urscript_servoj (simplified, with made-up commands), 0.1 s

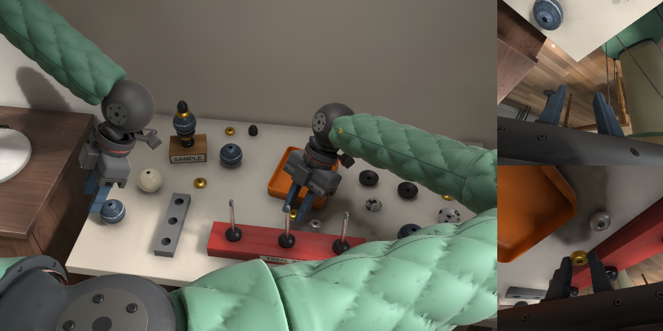R joints 85 59 -108 107 -69 76 -108, 628 -304 44, -43 26 -87, -52 -85 0, 25. L joints 112 20 -123 128 116 -78 43, 456 48 176, -33 38 -87, -76 -65 0, 40. Torso joints 718. Base. Camera -78 -430 913, 67 21 -71, 28 -96 -2
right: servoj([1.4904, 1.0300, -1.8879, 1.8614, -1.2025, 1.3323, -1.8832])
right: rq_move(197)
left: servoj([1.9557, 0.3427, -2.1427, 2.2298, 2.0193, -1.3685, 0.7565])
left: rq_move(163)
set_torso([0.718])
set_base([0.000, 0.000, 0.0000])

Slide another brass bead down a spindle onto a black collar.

right: servoj([1.5354, 1.0724, -1.8563, 1.9215, -1.1770, 1.3885, -1.8475])
right: rq_move(220)
left: servoj([1.9683, 0.3044, -2.0983, 2.1384, 2.0437, -1.4495, 0.6278])
set_base([0.000, 0.000, 0.0003])
